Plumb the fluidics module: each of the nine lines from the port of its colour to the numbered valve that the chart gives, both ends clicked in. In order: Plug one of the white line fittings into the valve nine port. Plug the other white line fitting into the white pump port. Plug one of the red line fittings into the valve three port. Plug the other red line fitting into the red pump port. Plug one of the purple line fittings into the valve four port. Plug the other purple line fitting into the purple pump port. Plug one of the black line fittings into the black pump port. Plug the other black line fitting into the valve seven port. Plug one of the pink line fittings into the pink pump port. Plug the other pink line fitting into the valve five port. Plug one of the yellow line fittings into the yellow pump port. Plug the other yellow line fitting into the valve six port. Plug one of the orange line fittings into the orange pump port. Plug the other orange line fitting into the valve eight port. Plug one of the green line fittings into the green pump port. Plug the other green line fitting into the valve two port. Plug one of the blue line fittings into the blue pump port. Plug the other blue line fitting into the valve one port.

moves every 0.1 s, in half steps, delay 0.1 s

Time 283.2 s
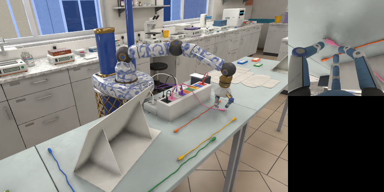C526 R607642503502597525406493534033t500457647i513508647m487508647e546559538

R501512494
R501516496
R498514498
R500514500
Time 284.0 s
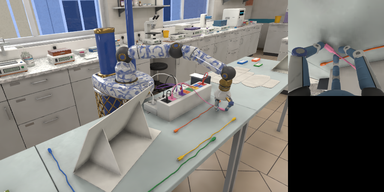C526 R608647503502597525406493534034t500457647i513508647m487508647e546563537

R500502500
hold
hold
Rt500498501i495497500m505497500
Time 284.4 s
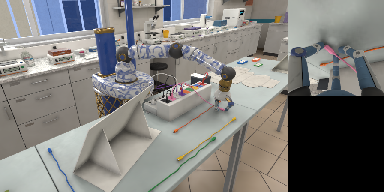C526 R608647503502597525406493534033t500457646i513508647m487508647e546563537

Rt500500501i493496500m506496500
Rt500501502i494497500
hold
Rt500503501
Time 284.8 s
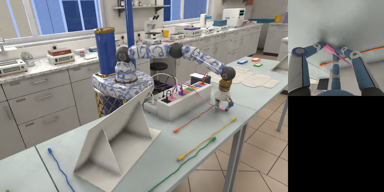C526 R608647503502597525406493534026t500457647i508505647m491505647e546563537

Rt500502499
Rt500502498
Rt500500497
Rt500499498
